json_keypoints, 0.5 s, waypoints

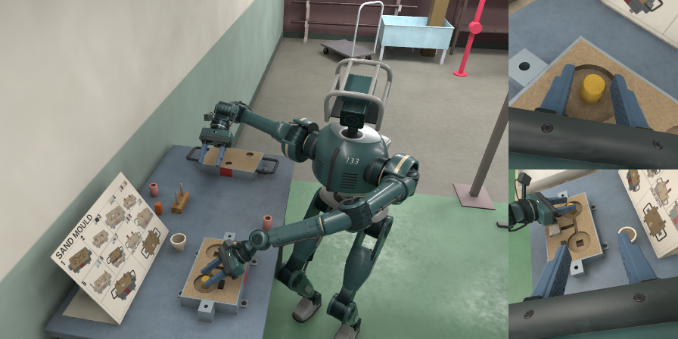R 465 -312 309, 74 35 -57, 42 -91 0, 54. L 702 -97 81, 72 -45 -53, -54 -84 -1, 42. Base. Camera 1255 572 1067, -63 -54 -56, -65 76 1
{"right": {"points": [376.2, -353.3, 377.7, 449.9, -278.3, 309.2, 480.9, -345.1, 308.9]}, "left": {"points": [615.7, -42.6, 145.0, 685.2, -123.1, 81.2, 718.7, -70.6, 81.8]}, "base": [0.0, 0.0, 0.000]}

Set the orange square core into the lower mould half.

{"right": {"points": [395.7, -451.1, 315.2, 463.6, -372.2, 246.9, 497.3, -429.5, 246.6]}, "left": {"points": [562.5, 43.2, 194.6, 634.3, -34.1, 129.4, 665.7, 19.7, 129.9]}, "base": [-0.1, 0.0, 0.000]}
